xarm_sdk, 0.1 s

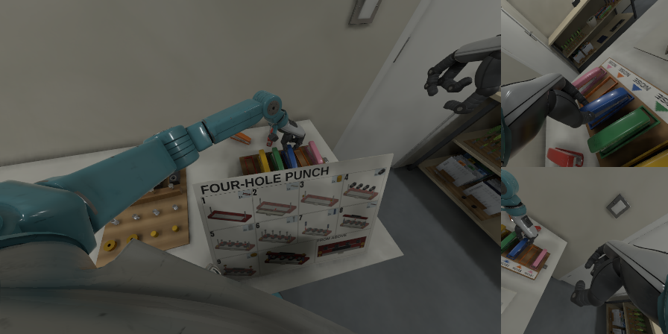R 562 -231 341, 0 -1 -100, 94 34 -1, 19, tips 17 23 107, 17 70 108, 7 44 74. L 617 25 60, -1 0 -100, -54 84 0, 4, tips 15 -34 124, 16 -61 125, 6 -45 63. Base. Camera 154 24 533, 56 20 -80, 33 -94 0
right.set_servo_cartesian([561.9, -230.6, 340.7, -179.7, 0.3, 109.8])
right.set_gripper_position(167)
right.move_thumb(16.7, 23.3, 106.6)
right.move_index(17.1, 70.5, 107.9)
right.move_middle(6.5, 43.8, 73.8)
left.set_servo_cartesian([616.8, 24.7, 60.1, 179.9, -0.5, -147.5])
left.set_gripper_position(31)
left.move_thumb(15.0, -34.3, 123.9)
left.move_index(16.0, -60.8, 125.0)
left.move_middle(6.4, -44.8, 62.6)
base.move(0.0, 0.0, 0.0)

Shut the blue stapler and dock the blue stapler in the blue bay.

right.set_servo_cartesian([561.9, -230.6, 340.6, -179.7, 0.2, 109.8])
right.set_gripper_position(164)
right.move_thumb(17.5, 22.7, 107.0)
right.move_index(17.0, 70.5, 107.8)
right.move_middle(6.6, 43.9, 73.4)
left.set_servo_cartesian([619.3, 26.6, 48.1, 179.9, -0.4, -147.5])
left.set_gripper_position(0)
left.move_thumb(16.1, -51.1, 118.0)
left.move_index(18.4, -44.2, 119.0)
left.move_middle(6.4, -44.8, 62.5)
base.move(-0.2, 0.0, 0.0)
